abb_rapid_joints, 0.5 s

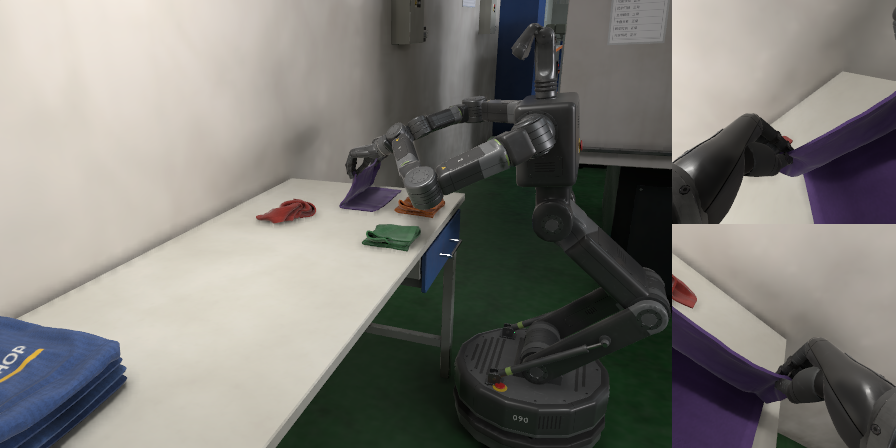R joints 93 36 -94 101 28 -65 82, 635 -124 913, 38 0 -93, 93 0 38, 0, tips 16 43 124, 22 53 126, 3 47 125, -13 47 122, -28 49 109. L joints 68 27 -59 100 16 -78 59, 631 92 922, 37 -1 -93, -93 0 -37, 0, tips 15 -44 124, 23 -54 127, 3 -50 127, -13 -47 122, -28 -49 109. Torso joints 228. Base. Camera -92 1843 1405, 39 -86 -33, -91 -41 -3
T_ROB_R: MoveAbsJ [92.8,36.3,-94.4,100.5,27.5,-65.3,81.6], vmax, fine, tool0;
T_ROB_R: g_MoveTo 0.0;
T_ROB_R: Set_thumb [15.5,42.6,124.0];
T_ROB_R: Set_index [22.1,52.8,126.4];
T_ROB_R: Set_middle [2.6,47.3,125.2];
T_ROB_R: Set_ring [-12.6,46.6,122.1];
T_ROB_R: Set_little [-28.0,49.3,109.2];
T_ROB_L: MoveAbsJ [67.7,26.8,-59.3,100.0,16.3,-78.0,58.7], vmax, fine, tool0;
T_ROB_L: g_MoveTo 0.0;
T_ROB_L: Set_thumb [15.3,-44.4,124.4];
T_ROB_L: Set_index [22.9,-53.7,126.6];
T_ROB_L: Set_middle [3.2,-49.9,126.6];
T_ROB_L: Set_ring [-12.7,-46.9,121.6];
T_ROB_L: Set_little [-27.9,-49.1,109.3];
Set_torso [227.8];
Set_base [0.0,0.0,0.0];

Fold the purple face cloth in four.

T_ROB_R: MoveAbsJ [85.9,38.5,-96.9,109.4,12.3,-70.2,91.2], vmax, fine, tool0;
T_ROB_R: g_MoveTo 0.3;
T_ROB_R: Set_thumb [20.8,81.0,100.5];
T_ROB_R: Set_index [18.0,24.9,111.9];
T_ROB_R: Set_middle [5.7,35.5,118.1];
T_ROB_R: Set_ring [-12.6,46.5,122.1];
T_ROB_R: Set_little [-27.9,49.5,109.1];
T_ROB_L: MoveAbsJ [59.0,31.7,-63.5,110.6,3.7,-77.1,67.2], vmax, fine, tool0;
T_ROB_L: g_MoveTo 0.6;
T_ROB_L: Set_thumb [21.4,-84.5,100.1];
T_ROB_L: Set_index [18.1,-28.1,114.1];
T_ROB_L: Set_middle [5.5,-34.8,118.0];
T_ROB_L: Set_ring [-12.6,-46.4,121.5];
T_ROB_L: Set_little [-27.8,-49.6,109.2];
Set_torso [228.7];
Set_base [-0.2,0.0,0.0];
